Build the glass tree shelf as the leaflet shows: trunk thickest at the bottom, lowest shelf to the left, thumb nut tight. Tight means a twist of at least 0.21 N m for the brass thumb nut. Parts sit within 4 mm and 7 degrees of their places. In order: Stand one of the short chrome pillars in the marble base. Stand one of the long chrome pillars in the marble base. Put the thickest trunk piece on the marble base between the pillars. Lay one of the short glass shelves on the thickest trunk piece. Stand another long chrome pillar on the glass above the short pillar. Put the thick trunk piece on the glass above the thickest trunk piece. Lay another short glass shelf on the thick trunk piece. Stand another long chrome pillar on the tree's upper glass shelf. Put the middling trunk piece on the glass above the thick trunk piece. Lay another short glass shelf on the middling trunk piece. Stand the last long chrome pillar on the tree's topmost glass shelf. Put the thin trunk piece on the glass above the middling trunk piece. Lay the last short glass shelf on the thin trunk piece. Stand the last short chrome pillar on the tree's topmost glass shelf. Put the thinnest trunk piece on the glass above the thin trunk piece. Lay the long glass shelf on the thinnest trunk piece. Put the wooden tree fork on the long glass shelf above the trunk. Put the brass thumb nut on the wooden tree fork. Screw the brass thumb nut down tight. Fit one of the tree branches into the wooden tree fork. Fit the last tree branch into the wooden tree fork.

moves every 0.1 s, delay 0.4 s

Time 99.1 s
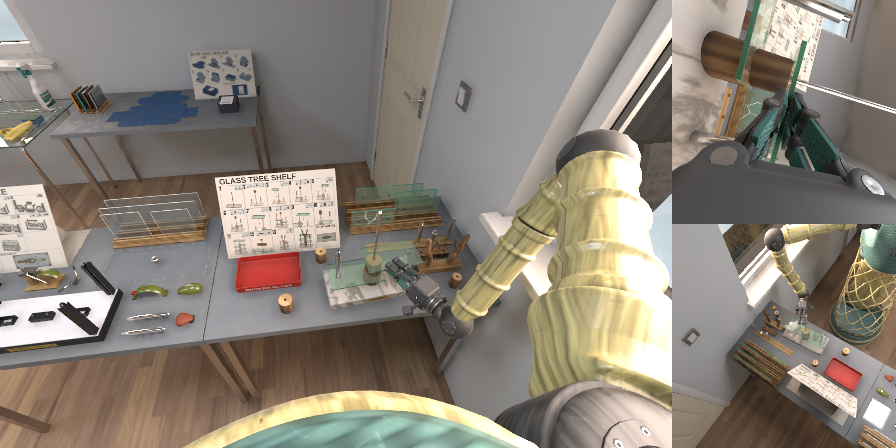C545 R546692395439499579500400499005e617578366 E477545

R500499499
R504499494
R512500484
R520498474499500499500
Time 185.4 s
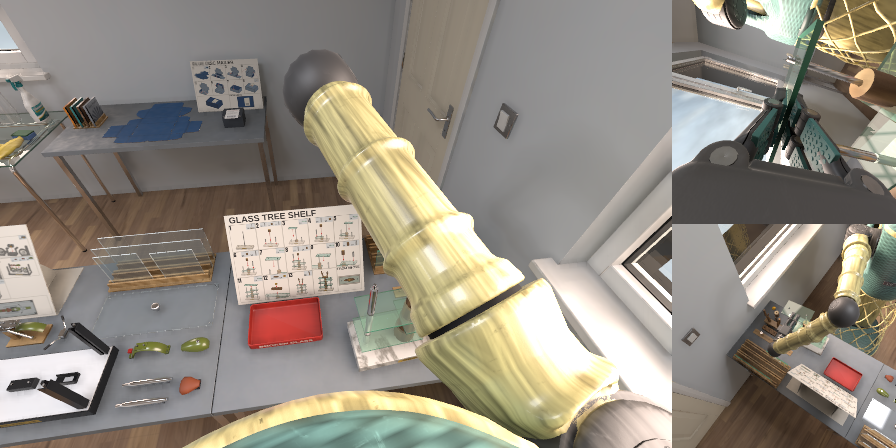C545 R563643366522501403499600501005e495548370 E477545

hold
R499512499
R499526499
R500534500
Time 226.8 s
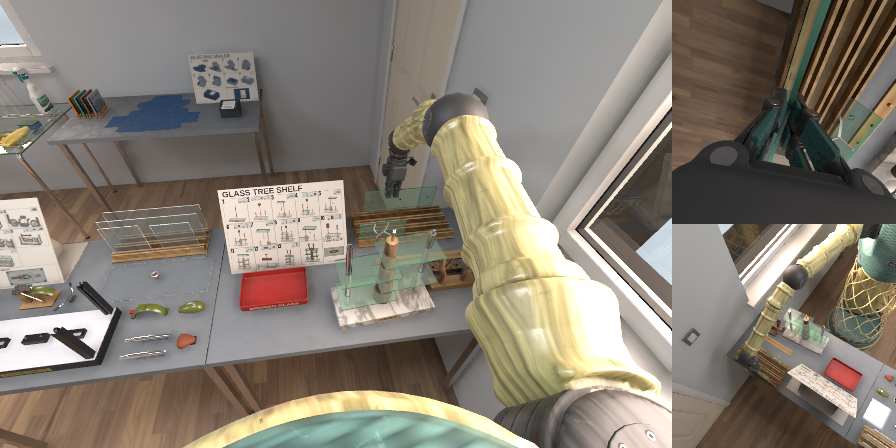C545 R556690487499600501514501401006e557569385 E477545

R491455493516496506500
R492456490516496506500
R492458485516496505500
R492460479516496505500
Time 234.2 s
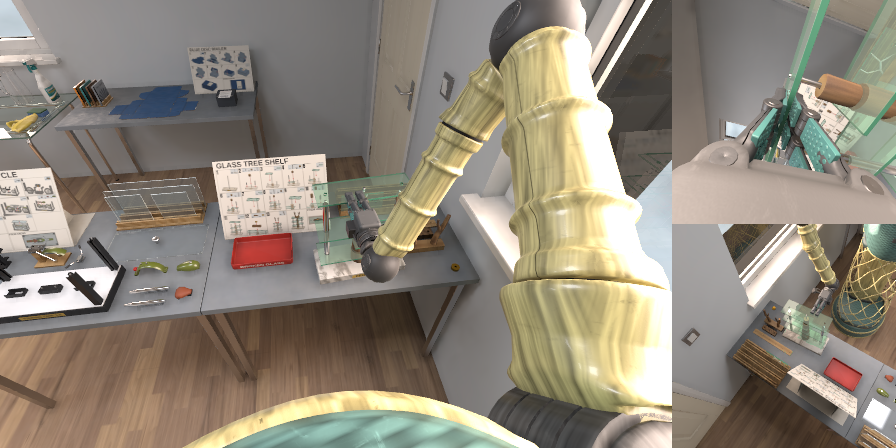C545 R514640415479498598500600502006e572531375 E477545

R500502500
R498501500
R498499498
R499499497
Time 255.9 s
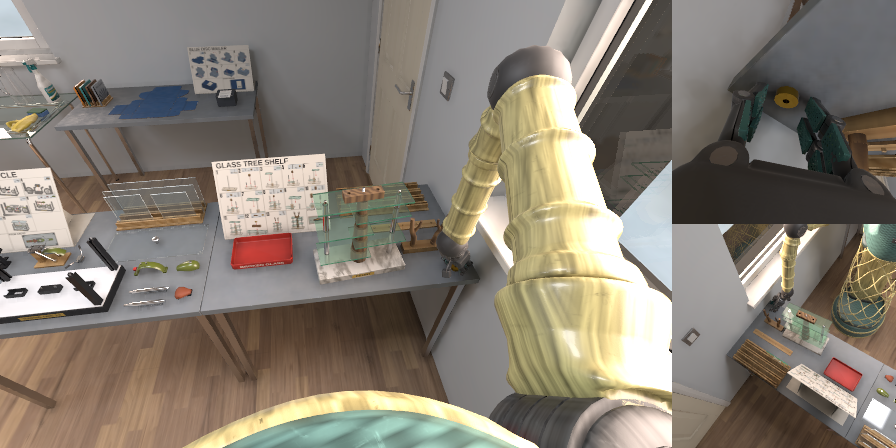C545 R609718419540585534435501576051e579549379 E477545

R499499500500500500460
R499499499500500500460
R499499499501500500469
hold
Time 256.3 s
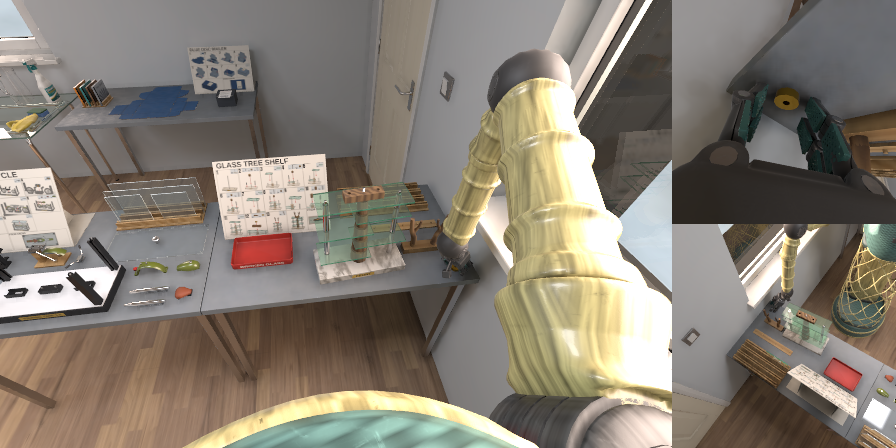C545 R609718419540585534435500576051e580550379 E477545

R500499500
hold
hold
hold
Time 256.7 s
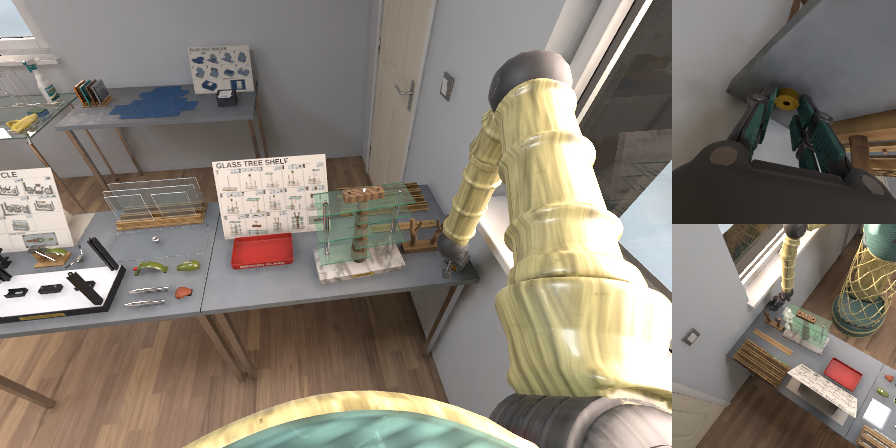C545 R609718419540585535435500576029e580550379 E477545

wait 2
R499486499499499500500
R497471499499498500500
R488459496499494500500
R480454493498490499500
R473455492497486499500
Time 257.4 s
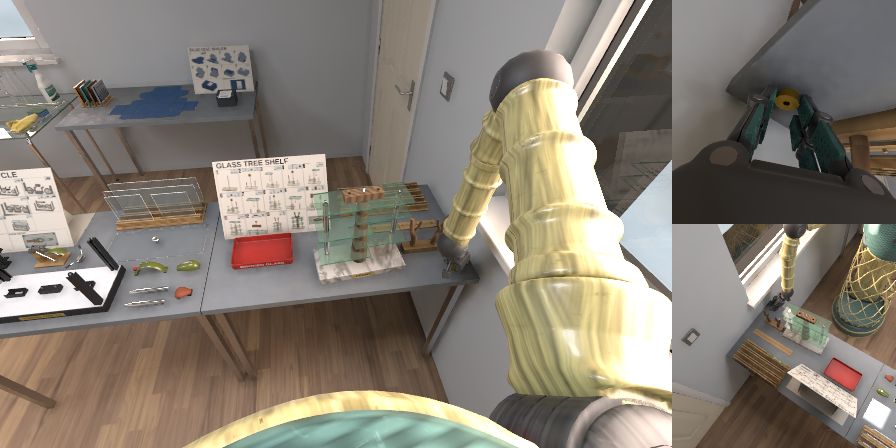C545 R609718419540585535435500576029e581550379 E477545

R469460491496484500500
R467463491496482500500
R468463491496482500500
R467462491497482500500
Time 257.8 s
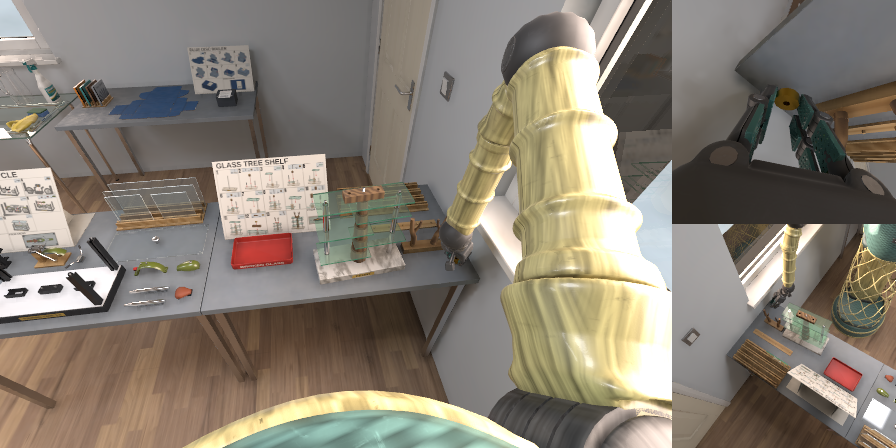C545 R604703418537585537428501569029e579535375 E477545

R467461491497482500500e495461479
R468461491496482501500e495461477
R470461492496482501500
R470461494496481501500
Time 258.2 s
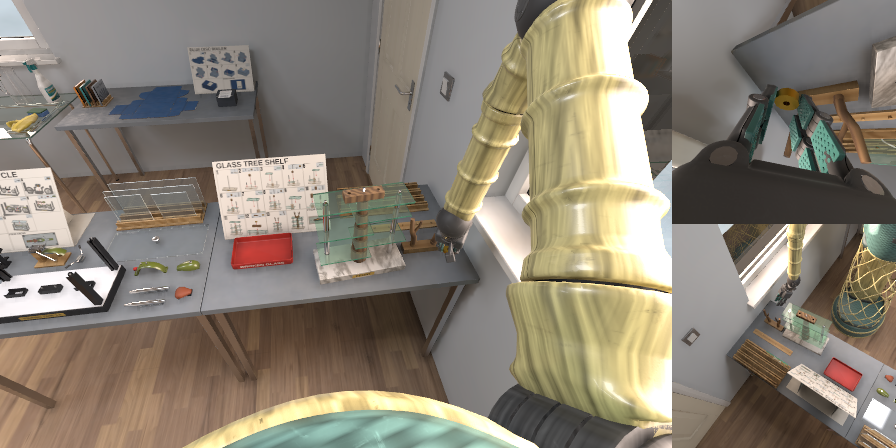C545 R591686414527587540413505549029e574517368 E477545

R470461494496481501500
R471460494497482501500
R472460494497482502500
R473461496497482502500
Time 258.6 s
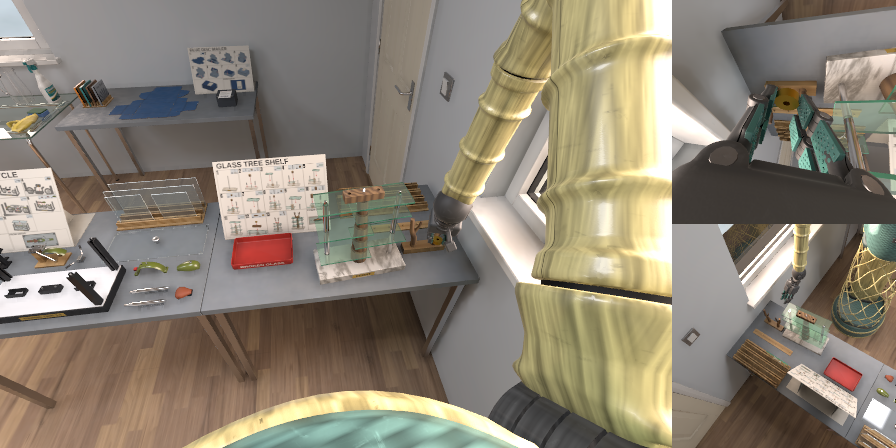C545 R578670410515590542403506524029e571501359 E477545

R473462498497482502500
R473465500497482502500
R474468502498481503500
R475473505499481503500
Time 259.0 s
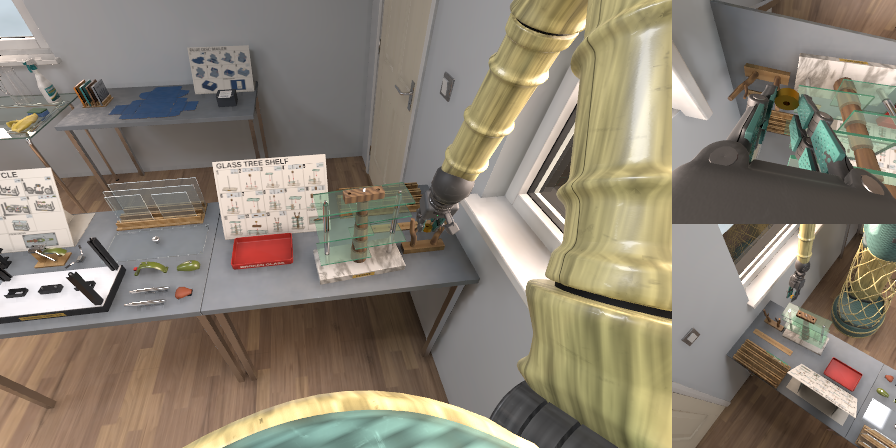C545 R566653408503592540400505496029e569486347 E477545

R475476507500481503500
R475481509501482503500
R476484511502482503500
R477487513503482503500
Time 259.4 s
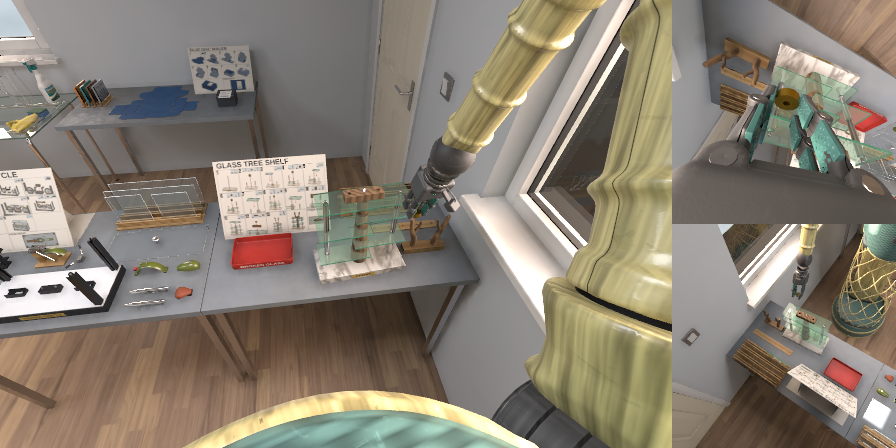C545 R555638407490593535405502469029e572476335 E477545

R477490515503482504500
R478492516503482504500
R478492516503482504500
R478492515503482504500
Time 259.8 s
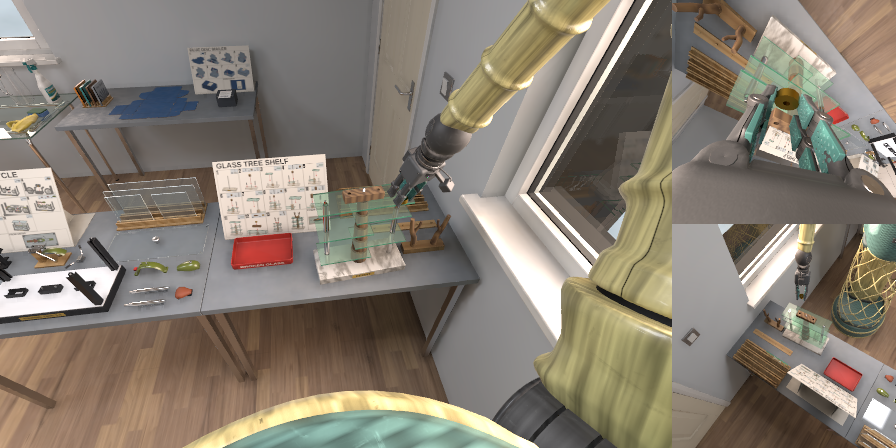C545 R544629411478592532417499445029e580475331 E477545

R478492514504482503500
R479492514504483503500
R480493513503484504500
R482494512502486503500
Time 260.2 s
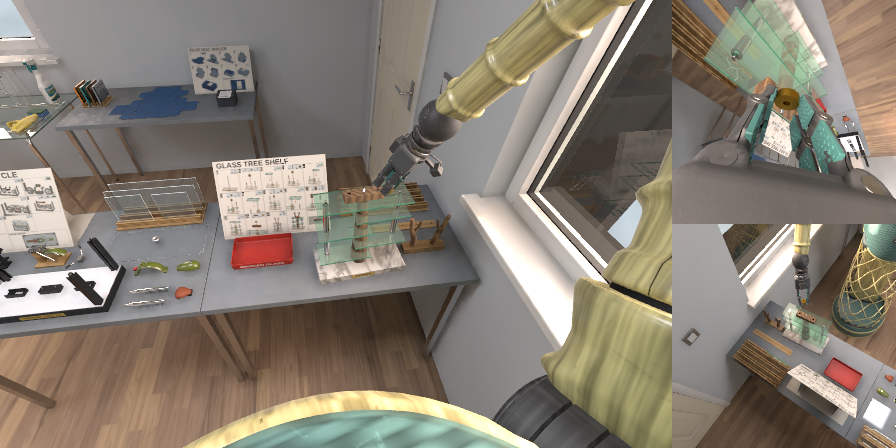C545 R534626418465590528434498424029e592481333 E477545

R486496510502489503500e510516510
R489501507502492502500e507514509
R492507503502495501500e506514509
R497508501501497501500e503510506
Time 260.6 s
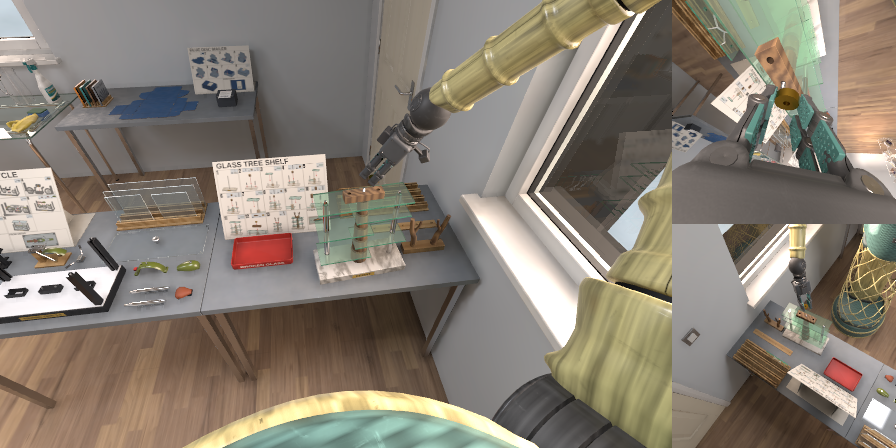C545 R526623424455587521456499410029e602491338 E477545

R499505500e502505503
Re501502502
R499500499
hold
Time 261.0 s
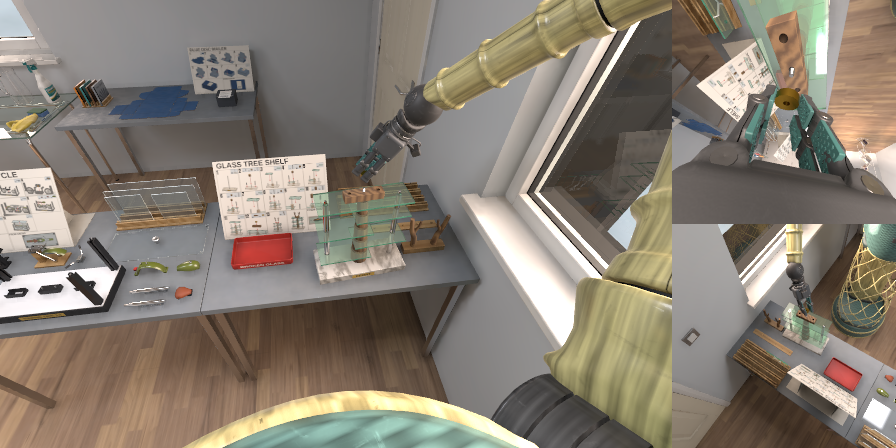C545 R521623427451585517468501405029e605497342 E477545

hold
hold
hold
hold
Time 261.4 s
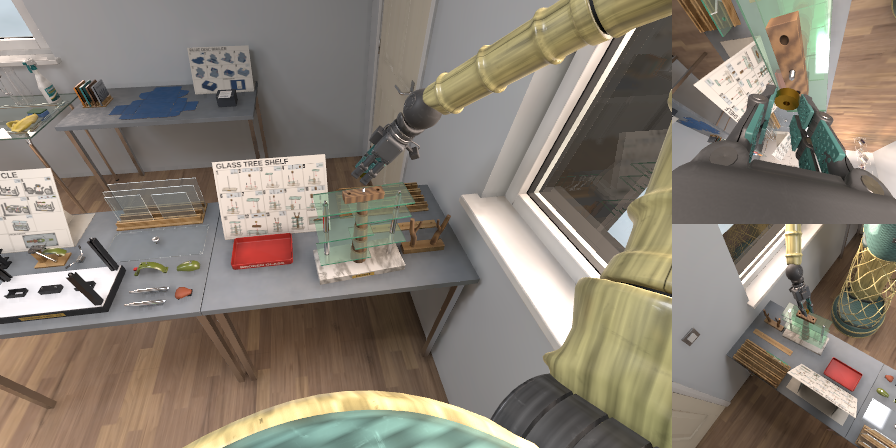C545 R521625427449585517469501405029e605498343 E477545

hold
R499505499500500499500
R500511499501500499500
R500514500
R500512500
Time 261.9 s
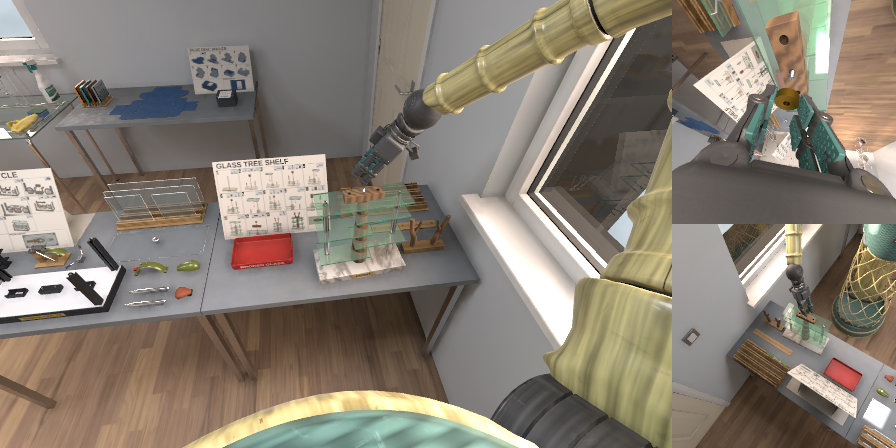C545 R521625427450585517469501405029e605498343 E477545

R500509499
R499506499
R499506499
R499507499
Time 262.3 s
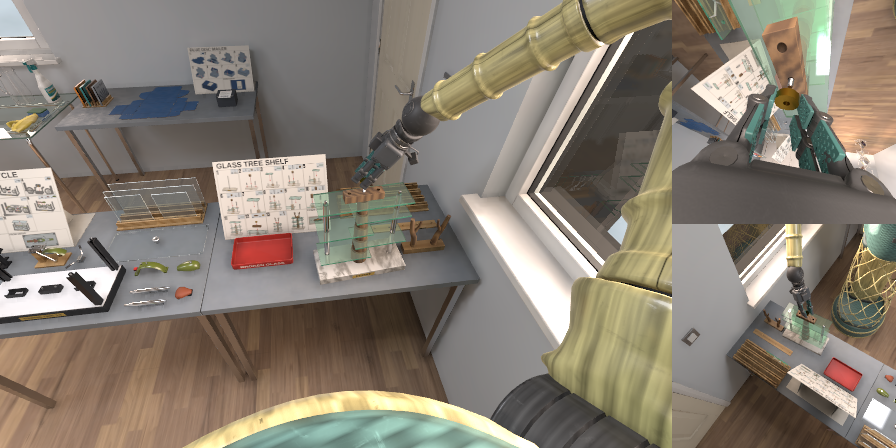C545 R521630427450585517469501405029e605500345 E477545

R500505499
hold
hold
R500500500500506500500
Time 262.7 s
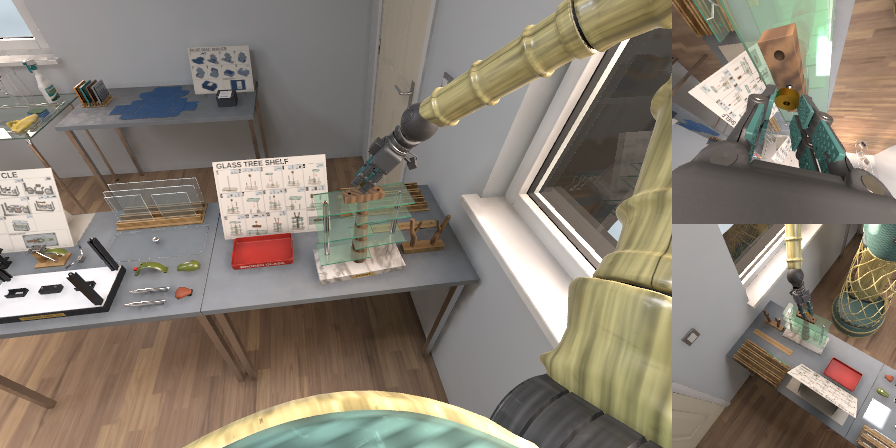C545 R521633427450585518469502405029e605502347 E477545

R500500500500511500500
R500500500500515499500
R499500500500517499500
R500500500500517500500
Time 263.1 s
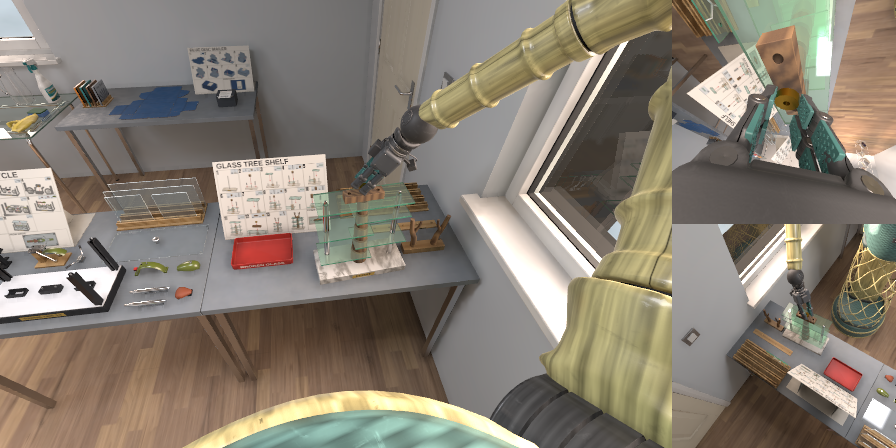C545 R521634427450585518468502405029e605503348 E477545

R500500500500517500500
R500500500499517500500
R500499500499517499500
R500499500500518499500
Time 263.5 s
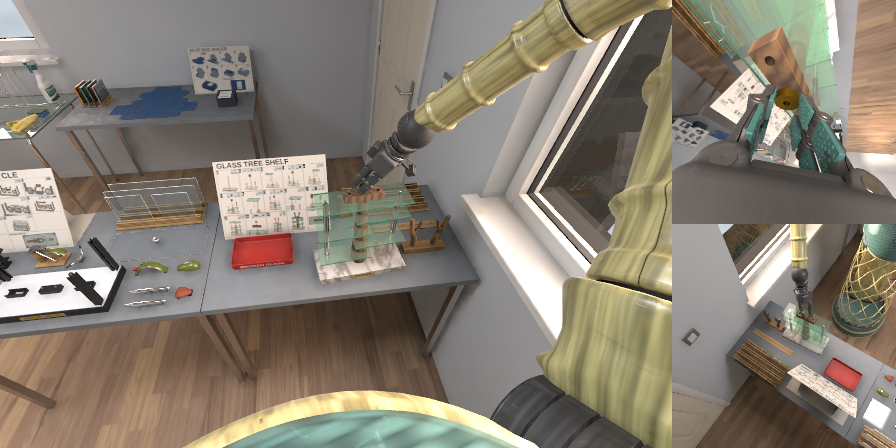C545 R521634428456585529448502415029e597496347 E477545

R500499500500518500500
R500499500500517500500
R500499500500516500500
R500499500500512500500
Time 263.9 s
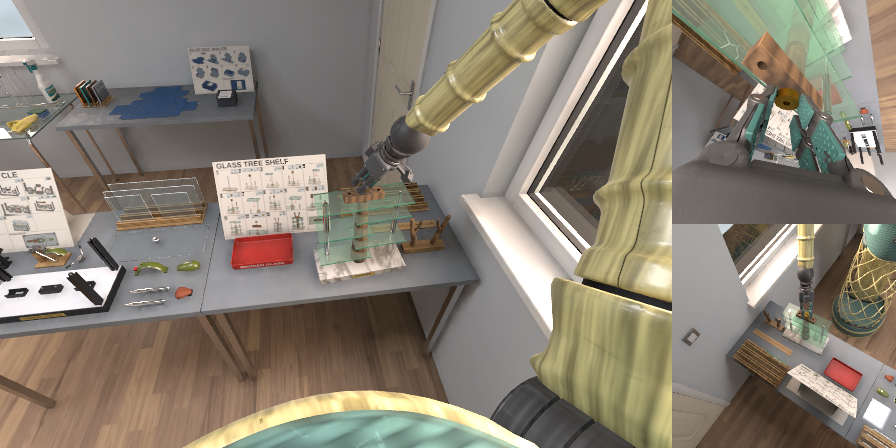C545 R521634428465585539428502431029e584489345 E477545

R500499500500507500500
R500499500500504500500
hold
hold
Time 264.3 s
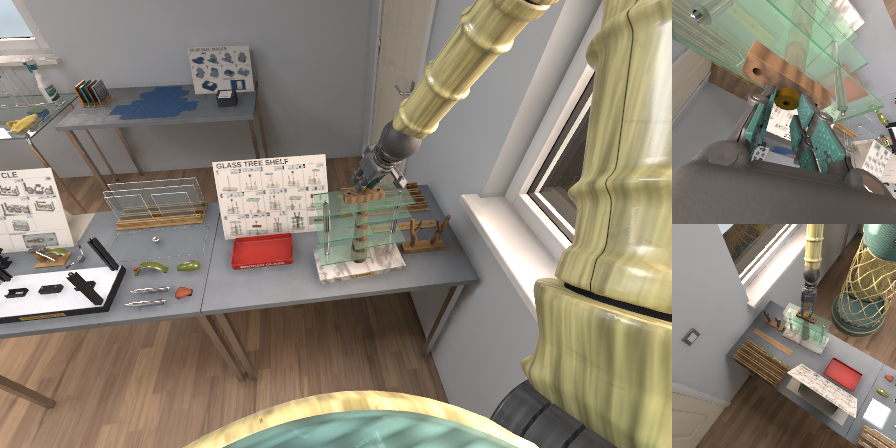C545 R521634428475585547413502451029e569483344 E477545

R500499500500500500515
hold
hold
hold
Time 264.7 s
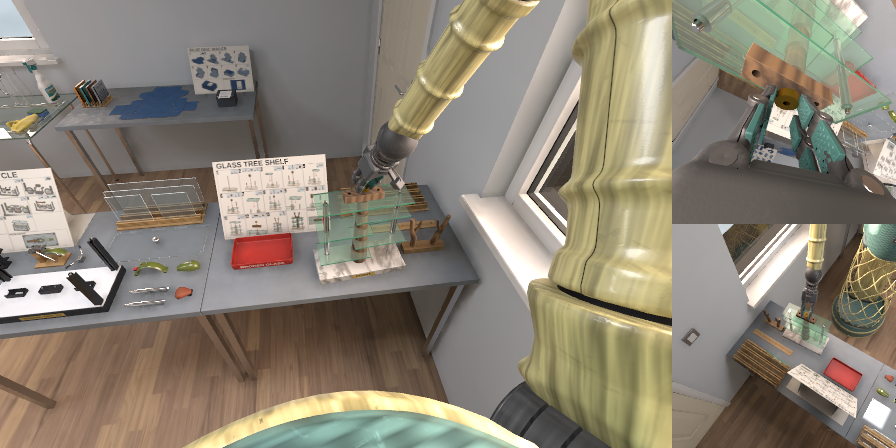C545 R521634428478585548411502455029e564482344 E477545

R499500499499500500500
R499500499496500498500
R500501499492499496500
R499501499487499494500
